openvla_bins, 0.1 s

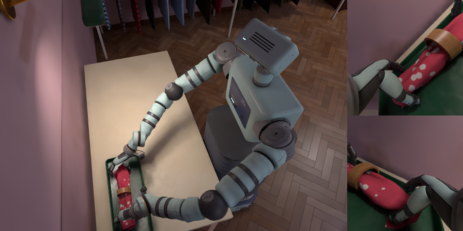R -264 285 1163, -5 91 41, -95 8 -31, 67, tips 14 -3 103, 18 76 105, 3 76 105. L -203 450 1049, -1 55 84, 97 -21 15, 66, tips 12 0 104, 18 -78 105, 4 -79 105. Base. Camera 1133, 0 -59 -81

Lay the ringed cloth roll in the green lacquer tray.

128 127 128 128 128 128 210 128 129 128 128 128 128 128 128 128 128 128 128 128 128 128 211 128 128 128 128 128 128 128 128 128 128 128 128
